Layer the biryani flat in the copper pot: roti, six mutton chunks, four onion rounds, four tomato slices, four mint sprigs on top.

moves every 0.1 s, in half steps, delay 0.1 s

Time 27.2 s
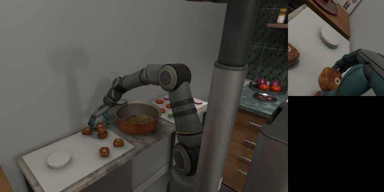C523 R454623453499600500410499456045t513509605i518567605m503567605e525550414

R596464560498512499500
R598476561498510499500
R599486564500510500500
R599494562501512498500
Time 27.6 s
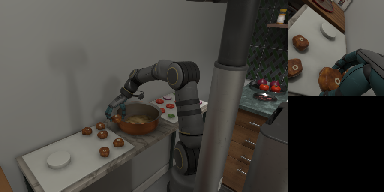C523 R471617464498600499407498463045t513509605i518567605m503567605e532547412

R599498562501512498500
R596500560501512498500
R587500554500510500500
R566500543500508500500
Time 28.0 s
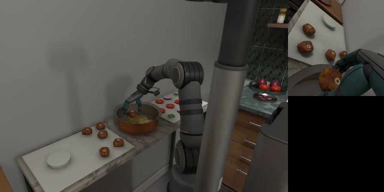C523 R489616475499600500405499470045t513509605i518567605m503567605e536548414

R542500528
R520498513
R508500506
hold
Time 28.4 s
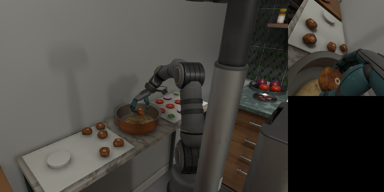C523 R497616480499600500404499472045t513509605i518567605m503567605e538549417

hold
R498498499500502500500
hold
hold
R499512502
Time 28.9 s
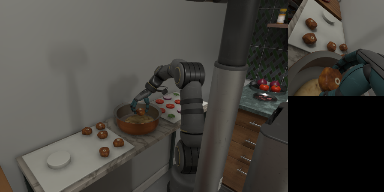C523 R497616480499600500404499473045t513509605i518567605m503567605e538549416

R499530502
R500560500
R500580500
R500586500t501506499m500499500
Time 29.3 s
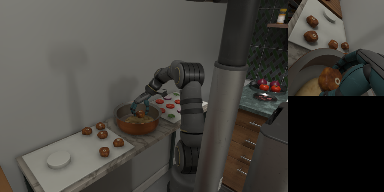C523 R497620480499600500404499473045t513509605i518567605m503567605e538550418

R500576500
R500556500
R500538500t501505500i499497500
R500520500t500501500i500499500m500499500
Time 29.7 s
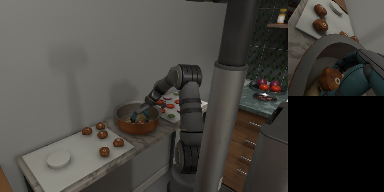C523 R497636480499600500404499473045t513509604i518567605m503567605e538553423

Rt500499500i500501500m500501500
Rt500499500i500501500
Rt500498500i500502500m500502500
Rt500498500i500503500m500503500
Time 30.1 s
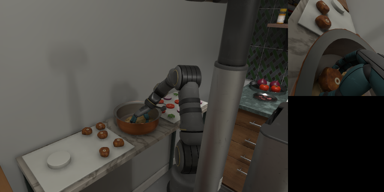C523 R497639480499600500404499473048t513508604i518568605m503568605e538553424

Rt500497500m500503500
Rt500499500i500503500m500503500
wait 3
R500488500
R498472499t500498500i500502500m500503500
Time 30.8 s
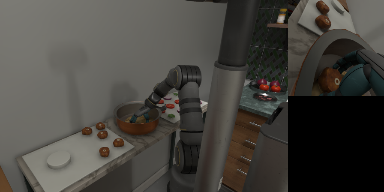C523 R497638480499600500404499473054t513506604i518572605m503572605e538553424

R494446493500496500500t500497500i500504500m500504500
R489426484500492500500
R479412469500486500500
R468412455498484499500
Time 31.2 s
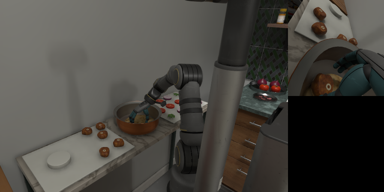C523 R496630478499600500404499471059t513504604i518575605m503575605e537551420

R456434437498482499500
R446460421498484499500
R440484410500482500500
R439496407500484500500
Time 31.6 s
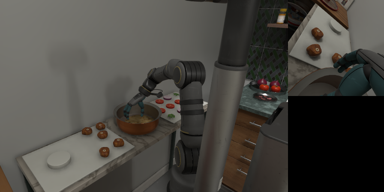C523 R489617468499600500408499461060t513503604i518576605m503576605e536546411

R441502412500484500500
R446502421497486501500
R459502440497488501500
R472502459
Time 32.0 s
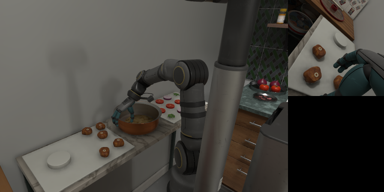C523 R478617451499600500412499452060t513503604i518576605m503576605e535543403

R487502481500496500500
hold
hold
hold
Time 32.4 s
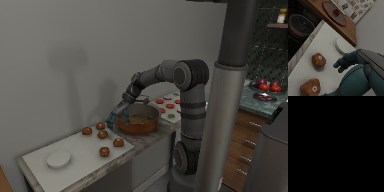C523 R474617446499600499414499449060t513503604i518576605m503576605e535543401

hold
R497512501
R496528500
R492556499
R490578498
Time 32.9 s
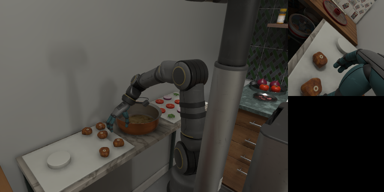C523 R474621446499600499414499449060t513503604i518576605m503576605e535543402

R492584499
R496574498
R500556500
R500538500
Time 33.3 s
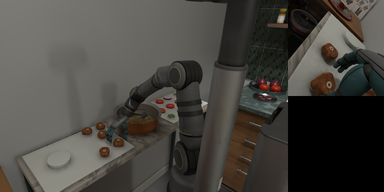C523 R472635445499600499414499449060t513503604i518576605m503576605e532546408

R500520500
hold
hold
R501500503t500504500i500498500m500497500
Rt500510500i500492500m500492500
